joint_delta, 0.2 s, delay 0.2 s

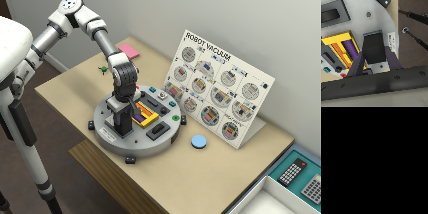R joints 10 108 88 120 71 91 -16, 381 -361 938, 6 14 -99, -91 40 0, 47. Torso joints 605. Base. Camera -394 -817 1906, 65 26 -72, 37 -93 0

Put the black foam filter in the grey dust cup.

R503493514504513491497489 B500500500
